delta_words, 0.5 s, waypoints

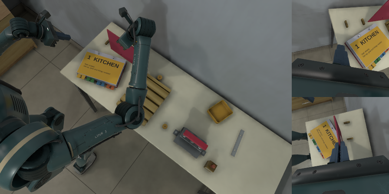R -55 736 513, -41 85 34, 60 -3 80, 4. L -322 832 584, 62 71 32, 46 -1 -89, 0. Base. Camera 1755, 6 94 33, 100 -6 0

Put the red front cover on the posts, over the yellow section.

R left 80 down 14 away 2 tipaway 16 ccw 4 tipright 10 close 4 L right 0 open 1 B500500500
